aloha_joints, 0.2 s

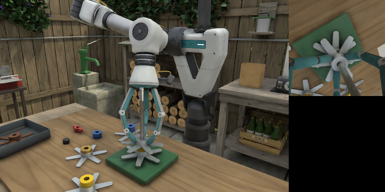R joints 116 17 -105 123 88 -66 71, 495 118 83, 22 15 -96, 79 56 27, 30, tips 0 -19 197, 22 12 199, -18 10 199. Torso joints 292. Base. Camera 873 512 376, -67 -68 -29, -71 70 -1
[2.031, 0.290, -1.841, 2.139, 1.529, -1.155, 1.243, 0.17, 0.000, -0.019, 0.197, 0.022, 0.012, 0.199, -0.018, 0.010, 0.199, 0.292, 0.000, 0.000, 0.000]

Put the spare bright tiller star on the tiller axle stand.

[2.029, 0.290, -1.844, 2.138, 1.525, -1.154, 1.244, 0.18, 0.000, -0.020, 0.197, 0.023, 0.012, 0.199, -0.019, 0.011, 0.199, 0.292, 0.000, 0.000, 0.000]
